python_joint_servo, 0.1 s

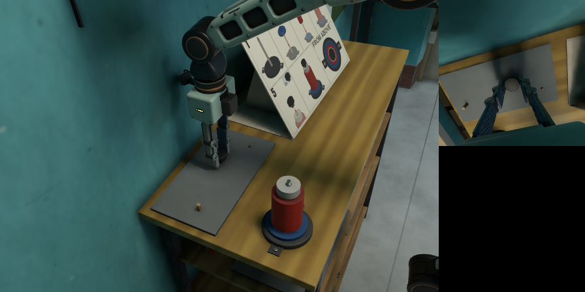R joints 4 60 -3 61 3 59 4, 676 -68 38, 1 -1 -100, -20 -98 1, 36. Torso joints 360. Camera 413 554 643, 29 -70 -66, -95 -31 -9
arm.servo_j([0.070, 1.045, -0.060, 1.059, 0.049, 1.031, 0.077])
arm.gripper.move(0.036)
torso.move(0.360)

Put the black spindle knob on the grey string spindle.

arm.servo_j([0.070, 1.027, -0.060, 1.057, 0.048, 1.051, 0.077])
arm.gripper.move(0.028)
